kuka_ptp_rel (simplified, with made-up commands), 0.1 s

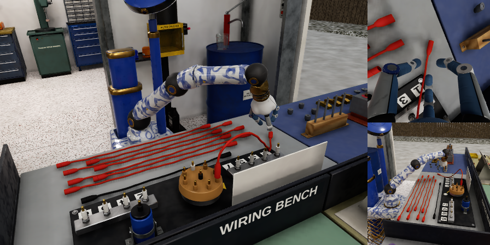R joints -25 43 16 40 15 91 2, 511 397 92, -16 42 -89, 83 55 11, 37, tips 0 -27 147, 23 13 146, -23 13 146. Torso joints 315. Base. Camera 1258 -283 592, -82 36 -45, 42 91 -4

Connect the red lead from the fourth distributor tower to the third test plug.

PTP_REL {A1 -2.44, A2 5.63, A3 -0.26, A4 -10.17, A5 -1.07, A6 5.46, A7 0.24}
GRIP(37.5)
